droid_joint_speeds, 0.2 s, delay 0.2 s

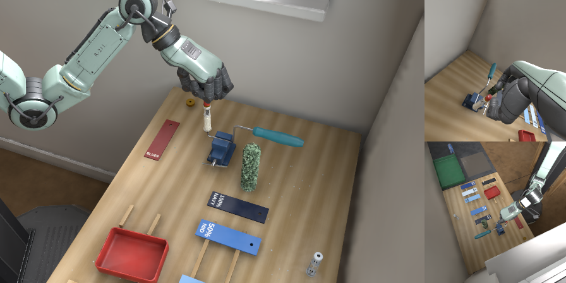R joints -14 17 116 -26 -99 30, 631 58 209, 6 -3 -100, 88 -47 7, 13, tips 22 34 128, 23 79 130, 8 52 89, -13 49 79. Torso joints 689. Base. Camera 611 -632 859, 3 64 -76, 100 -6 -1

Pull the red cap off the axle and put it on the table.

[0.00, -0.04, -0.04, 0.00, 0.08, 0.04, 0.87, 0.000, 0.000, 0.000, 0.000, 0.000, 0.000, 0.000, 0.000, 0.000, 0.000, 0.000, 0.000, 0.000, 0.000, 0.000, 0.00]
